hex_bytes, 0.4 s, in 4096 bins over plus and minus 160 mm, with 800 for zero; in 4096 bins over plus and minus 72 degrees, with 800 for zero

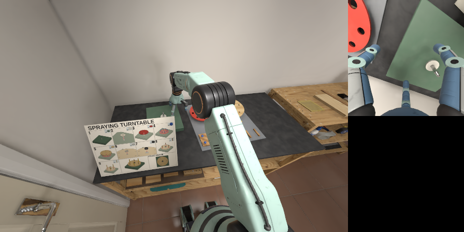R 18 594 593, 0 100 1, -99 0 -14, 125, tips 0 -69 148, 62 36 147, -61 35 147. Base. Camera 692, 0 74 67, 100 0 0

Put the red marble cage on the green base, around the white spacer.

7B03438028027FC8D50008007E57F8800800800800800800800800800
